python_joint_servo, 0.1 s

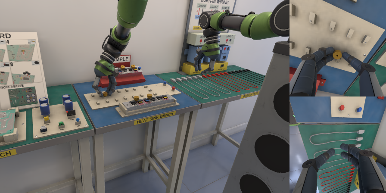R joints 4 -6 96 -7 -110 -9, 432 -263 119, 34 -4 -94, 94 10 33, 13, tips 0 -16 146, 12 15 147, -12 14 146. L joints -11 30 27 -36 -80 -50, 543 196 19, 0 1 -100, -26 96 1, 20, tips 0 20 145, 12 -18 147, -12 -17 147. Torso joints 829. Base. Camera -219 439 392, 77 -46 -43, -48 -87 7
right.servo_j([0.075, -0.103, 1.683, -0.127, -1.920, -0.166])
right.gripper.move(0.013)
right.move_thumb(0.000, -0.016, 0.146)
right.move_index(0.012, 0.015, 0.147)
right.move_middle(-0.012, 0.014, 0.146)
left.servo_j([-0.194, 0.528, 0.469, -0.630, -1.394, -0.866])
left.gripper.move(0.020)
left.move_thumb(0.000, 0.020, 0.145)
left.move_index(0.012, -0.018, 0.147)
left.move_middle(-0.012, -0.017, 0.147)
torso.move(0.829)
base.move(0.000, 0.000, 0.000)

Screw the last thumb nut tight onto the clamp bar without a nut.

right.gripper.move(0.014)
right.move_index(0.012, 0.015, 0.146)
right.move_middle(-0.012, 0.015, 0.146)
left.gripper.move(0.011)
left.move_thumb(0.000, 0.015, 0.145)
left.move_index(0.012, -0.012, 0.147)
left.move_middle(-0.012, -0.011, 0.147)
